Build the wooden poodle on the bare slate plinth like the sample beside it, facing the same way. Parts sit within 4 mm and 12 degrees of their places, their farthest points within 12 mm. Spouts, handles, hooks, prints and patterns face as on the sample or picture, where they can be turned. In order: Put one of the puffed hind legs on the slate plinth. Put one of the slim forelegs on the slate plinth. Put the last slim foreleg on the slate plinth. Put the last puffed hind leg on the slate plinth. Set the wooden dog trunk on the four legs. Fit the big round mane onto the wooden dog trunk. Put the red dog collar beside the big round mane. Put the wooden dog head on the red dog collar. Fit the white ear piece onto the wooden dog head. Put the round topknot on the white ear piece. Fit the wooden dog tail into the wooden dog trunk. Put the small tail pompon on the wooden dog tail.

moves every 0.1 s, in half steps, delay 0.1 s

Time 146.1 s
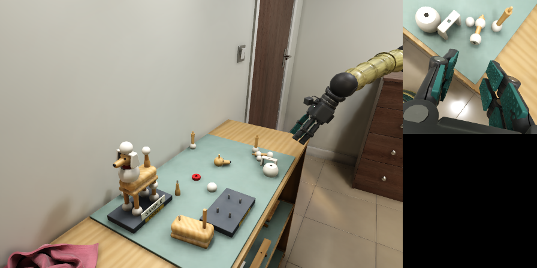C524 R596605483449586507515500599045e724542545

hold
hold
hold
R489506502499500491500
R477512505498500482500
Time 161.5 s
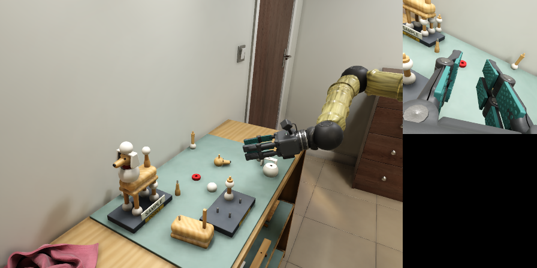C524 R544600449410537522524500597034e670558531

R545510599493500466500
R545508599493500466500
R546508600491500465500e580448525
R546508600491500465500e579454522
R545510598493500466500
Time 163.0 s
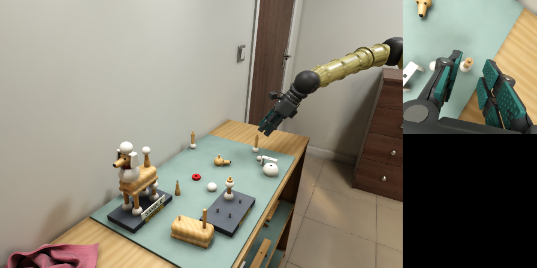C524 R567605500447584513524500597034e705535541

R494512500e492512499
R487526500e485518499
R482542502e483526501
R480550504
R480550504
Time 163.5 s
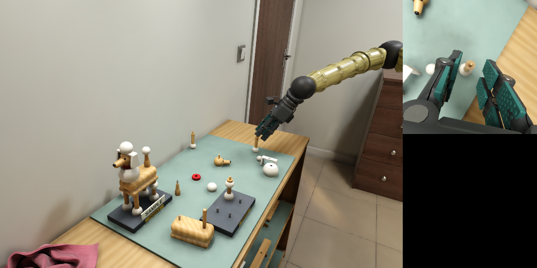C524 R564613500447584513524500597034e701540541

R482544502
R487532502
R491522501
R496512501
hold
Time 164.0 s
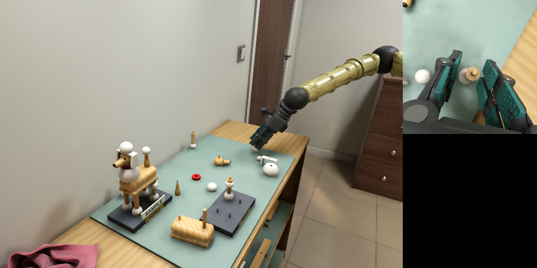C524 R560621501447584513524500597034e697544541

hold
hold
hold
R500498500500500500466
hold
hold
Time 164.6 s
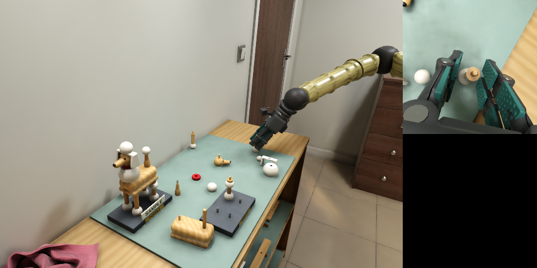C524 R561621501447584513524500597016e697544541

hold
R500500500
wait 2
R499482496
R496466488
R489460465
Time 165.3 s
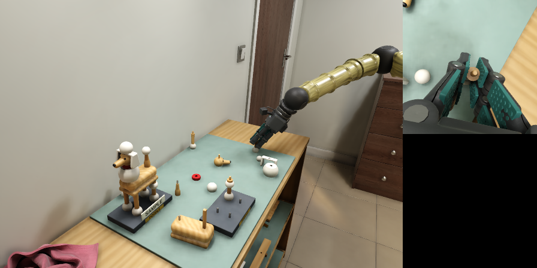C524 R560619501447584513524500597012e697542540

R481464439
R474468415500498500500e447486482
R471472404500496500500
R471476399
R469476399500496500500
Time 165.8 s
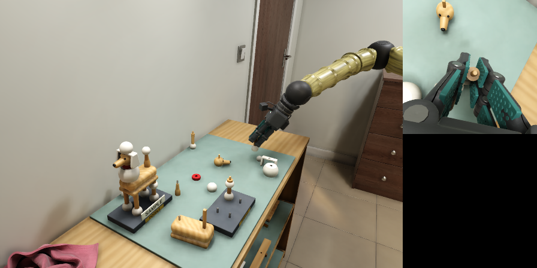C524 R554610481447584512523500597012e682537535

R469476399
R468476401500496500500e430486464
R469476399e426490458
R471476399500498500500e427486454
R469474399500496500500e428482450
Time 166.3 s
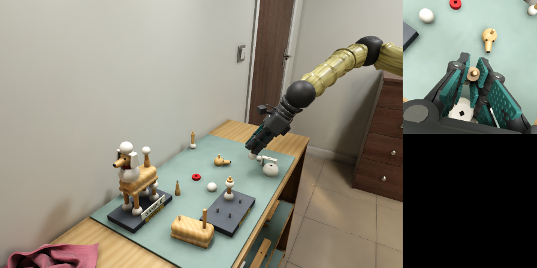C524 R546603453447584511520500598012e662532524

R468476401e431484449
R470476401499496502500e432486445
R470476401e433486442
R470476401500498500500e433488437
R469478399500496500500
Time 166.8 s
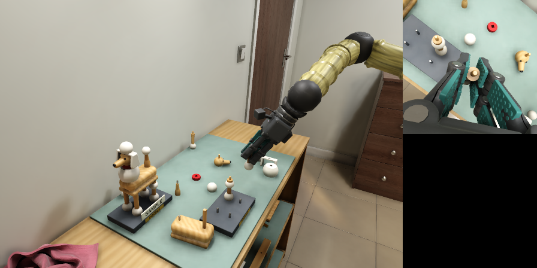C524 R537597426446584510517500599012e643528508

R467482402
R466490408499496502500
R459512427
R456536449
R458554473
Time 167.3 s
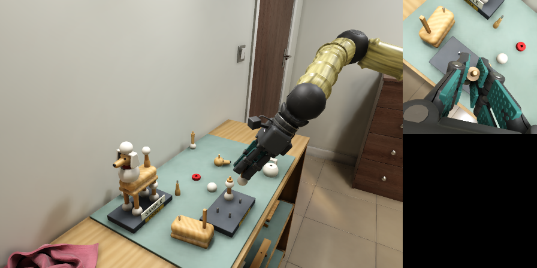C524 R527596402446584508515500599012e628528491

R463560492
R470552501
R480538504
R491520503
hold
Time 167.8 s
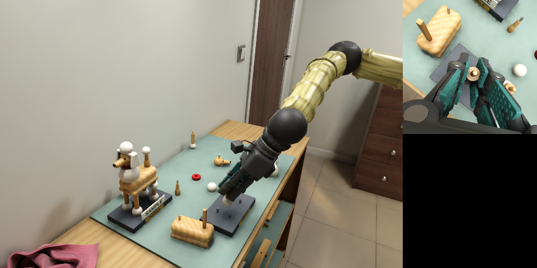C524 R519609400446584508515500599012e623536487

hold
R502500501
R499500502
R489500502
R477500505
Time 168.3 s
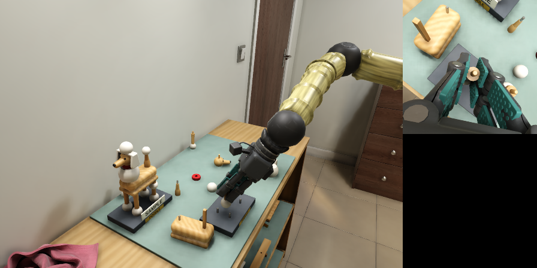C524 R518609401445583508515500599012e623536487

R475506504
R480510504
R489508501
hold
hold
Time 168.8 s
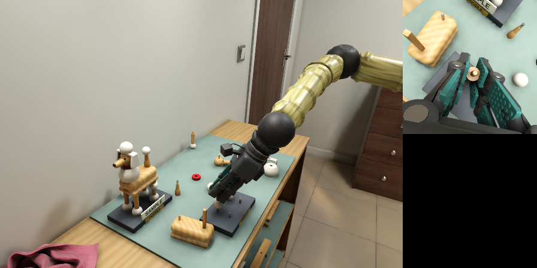C524 R513611402445583508515500599012e622538485

hold
R500504500
R499508497
R499512497
R501516498
R500518500
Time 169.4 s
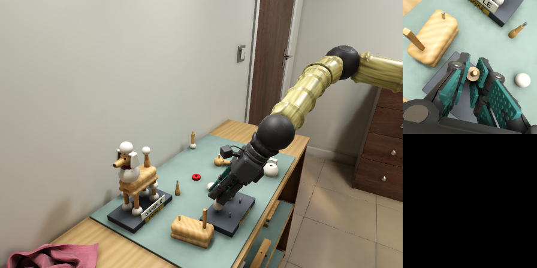C524 R513613401446583508515500599012e621539485

R500522500
R498524499e496520499
R498526499
R498520499
hold
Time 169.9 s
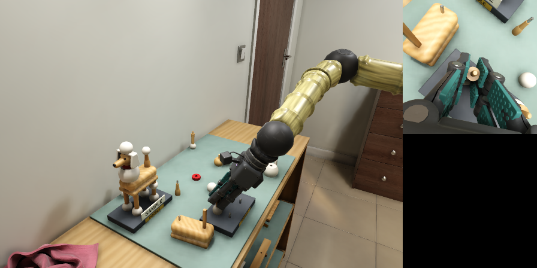C524 R513616401445583508515500599012e621541485

hold
R500508500
R500502500499500497516
R503500499
hold
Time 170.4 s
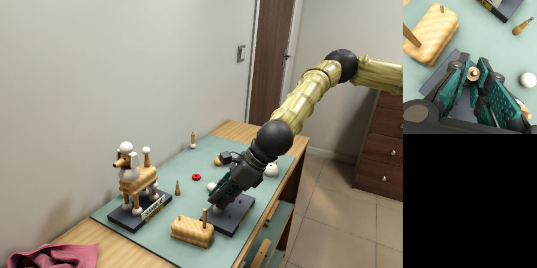C524 R513616401446584508515500599026e621541485

R500500500
hold
R500500500
hold
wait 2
R504484499
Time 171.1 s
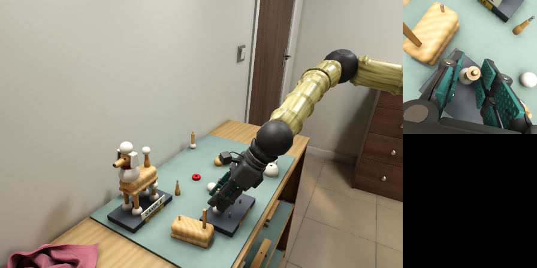C524 R513616401446584508515500599029e621541485

R509468499
R513446498
R515434501
R513434513
R509448530502504501500
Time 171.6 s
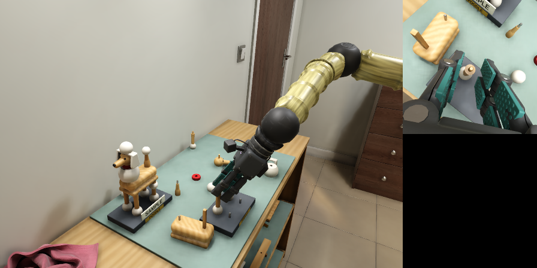C524 R516604401446584508515500599029e624533487

R497470558500508500500
R488490578500508500505
R483502594500510500500
R484506598499512502500e527514539
R483506600501512503500e529514539
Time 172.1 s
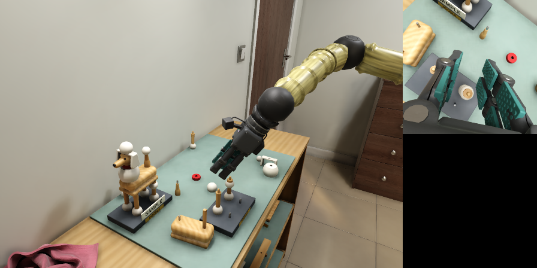C524 R514599421446583512522500598034e631532497

R483508602502512501500e526512534
R484508598502512501500
R483508600501512503500
R483506600499512502500
R483506600500512500500
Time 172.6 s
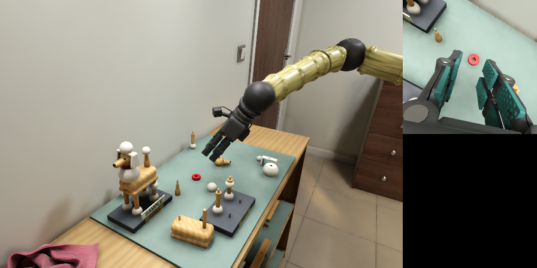C524 R510601448447583518533500594034e638535505

R483506600502512501500
R483506600501512503500
R483506600501512503500
R483506600502512501500
R481506599502510501500
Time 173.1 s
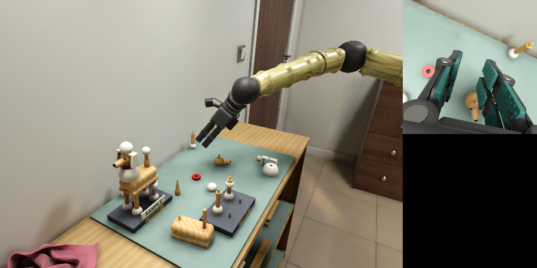C524 R505603476449582525543500590034e643537510

R482506597501510503500e509518511
R486506592501512503500e511522512
R487506582501510503500e506518508
R490502562502508501500
R493504540500506500500
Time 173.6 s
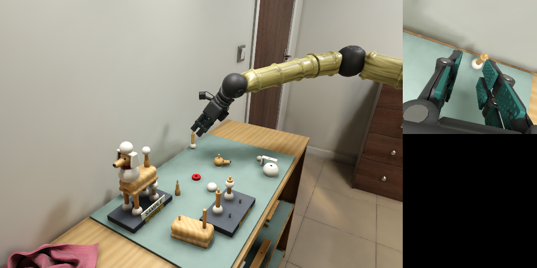C524 R501604501450582530552500586034e644542512

R496502520
R500500506
hold
hold
hold
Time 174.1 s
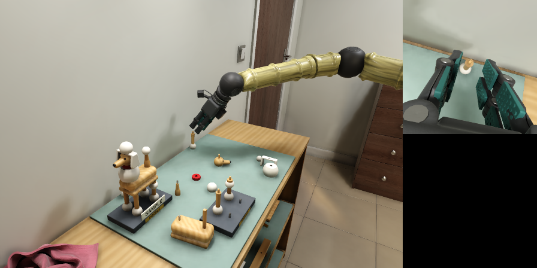C524 R500605505451582531553500585034e645542513

hold
R495512503
R490526505
R485542508
R482548509502500501500
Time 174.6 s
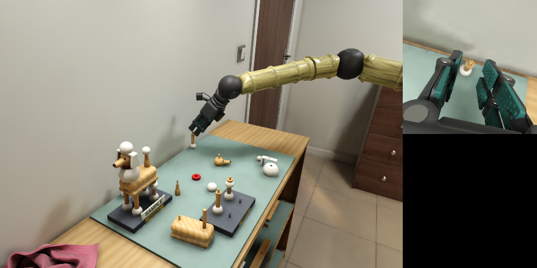C524 R498610506451582531553500585034e643545511

R484548509
R485544508
R489532509
R492524506
hold
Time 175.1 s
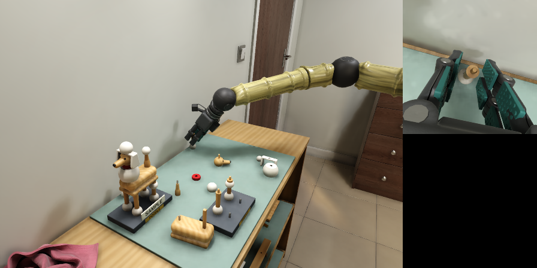C524 R495621509451581531553500585034e639552508

hold
R500498500
hold
R500500500500500500466
hold
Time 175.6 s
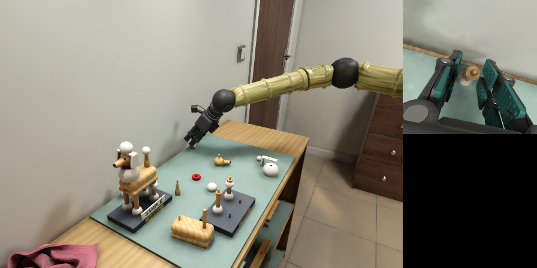C524 R494621509451581531553500585033e639552508

hold
hold
hold
hold
R501484496
R502468488
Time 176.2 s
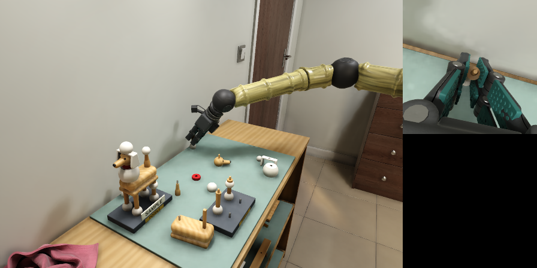C524 R494621509451581531553500585012e639551509

R507460467
R513460443
R519466424
R522470408
R524474403
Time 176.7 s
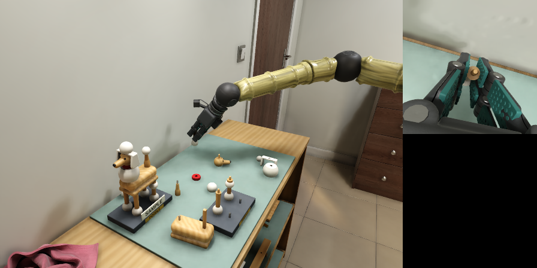C524 R498611495450581531553500585012e640543508

R522474402e493480489
R522474402
R522474404
R522472402
R522474402
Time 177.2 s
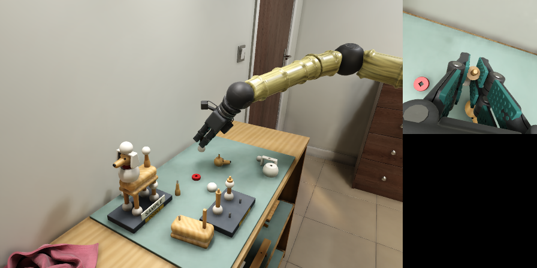C524 R504604468450581531553500585012e637536504

R522474402
R524474403
R524474405
R522474404
R522474402
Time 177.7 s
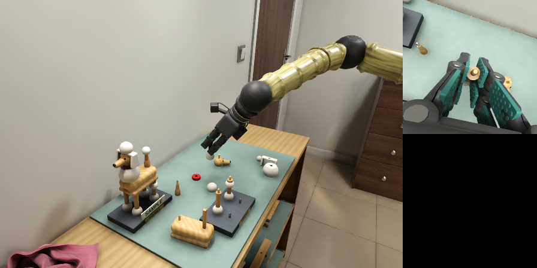C524 R510596442450581531553500585012e631529495

R522474402
R524472403e472484457
R524474405
R521478406
R522482404
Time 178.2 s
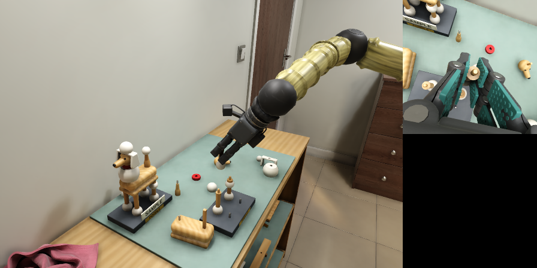C524 R517589415450581531553500585012e624524483

R520504416501500498500
R516526434
R510550457
R506564477
R503570491
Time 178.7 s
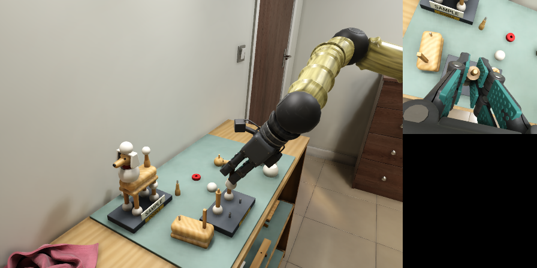C524 R521596397451581532553499585012e617527474

R501566498
R500554500
R503540499
R502520501
hold
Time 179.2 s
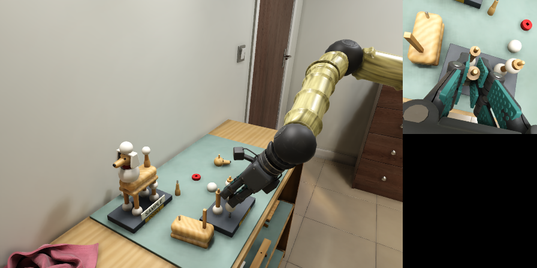C524 R521611396451581531553499585012e615533473

hold
hold
R498506499
R498512499
R500514500
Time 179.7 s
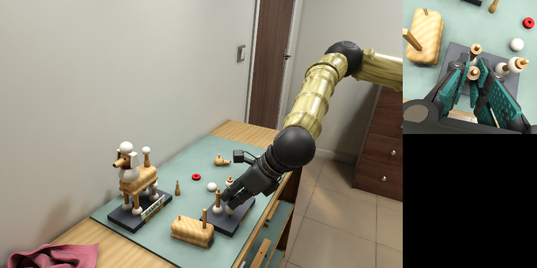C524 R521612396451581531553499585012e615534473

R500514500
R500516500
R500522500
R498526499
R497526501
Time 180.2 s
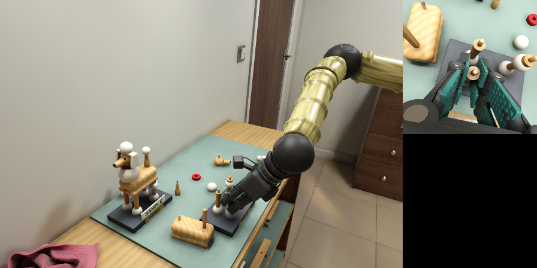C524 R521616396451581532553499585012e615536472

R497518501
hold
hold
R500510500
R500502500501500498516
R500500500
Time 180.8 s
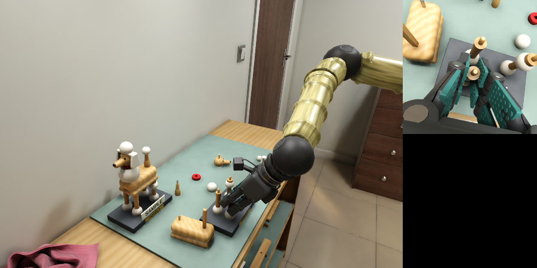C524 R521616396450581531553500585012e615536473

hold
hold
hold
hold
R503486499
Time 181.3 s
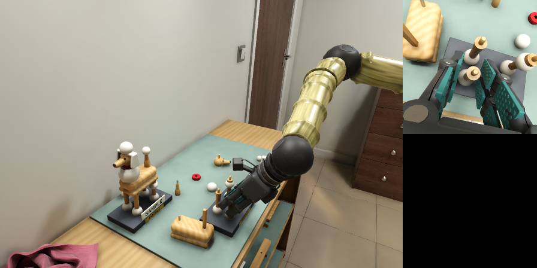C524 R521616396451581532553499585029e615536472

R503470497500498500500
R501450498498490499500
R498438499499484497500
R490436505499476497500
R480444508497470497521e521486532
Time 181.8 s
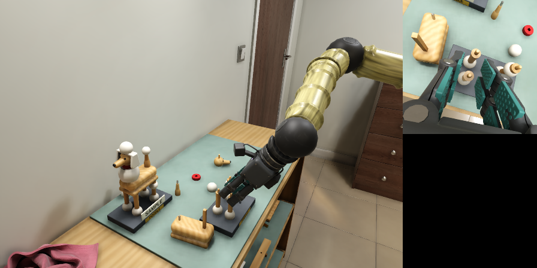C524 R520603396449582525543499590029e618529476

R475454511497468495500e519498532
R475464513497468495500e516498527
R473466512497468495500e515500524
R472468514497468495500
R474472514499470496500
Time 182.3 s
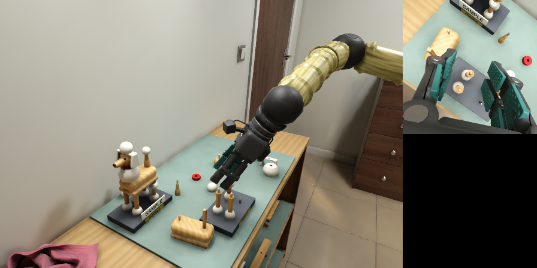C524 R513592399448585507514500599050e622529483

R474472514499470497500
R478476508499474497500
R485482506499482497500
R492492504
hold
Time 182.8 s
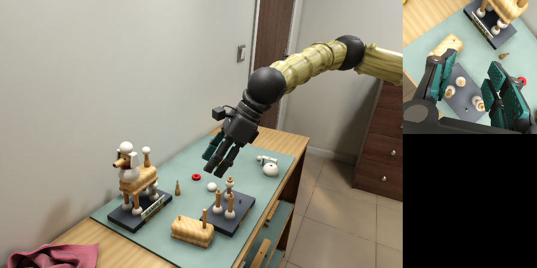C524 R508587402450587497494500600050e624530486

hold
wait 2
R501500504 B500500501
B500500503
R503500505 B500500505
R503500505 B500500506
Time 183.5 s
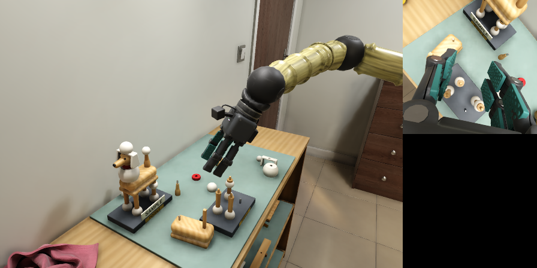C524 R508587402450587497494500600050e623530486

R502500511500502500500 B500500508
R503498516 B500500509
R504500518500504500500 B500500510
R505500523 B500500511
R506500527500504500500 B500500513
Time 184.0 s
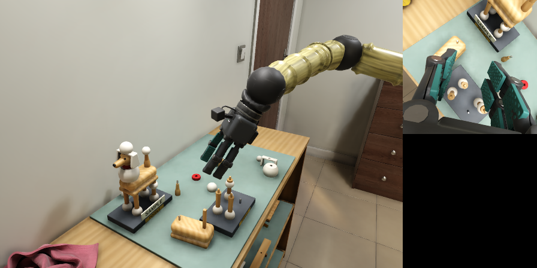C524 R508587399450586496493500600050e621530486

R506500532500506500500 B500500515
R507500534 B500500516
R508500539501504498500 B500500516
R508500545501506498500 B500500517
R508500545500508500500 B500500518
